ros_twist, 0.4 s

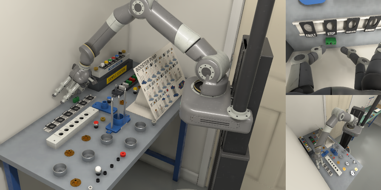R 742 -193 922, 32 -2 -95, 40 91 12, 44, tips 0 -35 176, 30 125 157, 0 32 178, -30 125 157. Base. Camera 140 1292 1903, 13 -84 -53, -98 -19 6

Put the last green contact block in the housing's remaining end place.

twist: {linear: {x: -0.006, y: -0.003, z: -0.003}, angular: {x: 0.00, y: 0.00, z: 0.02}}
gripper: {position: 0.044}
thumb: {thumb_x: 0.000, thumb_y: 0.000, thumb_z: 0.000}
index: {index_x: 0.000, index_y: 0.000, index_z: 0.000}
middle: {middle_x: 0.000, middle_y: 0.000, middle_z: 0.000}
ring: {ring_x: 0.000, ring_y: 0.000, ring_z: 0.000}
cmd_vel: {linear: {x: 0.000, y: 0.000}, angular: {z: 0.000}}
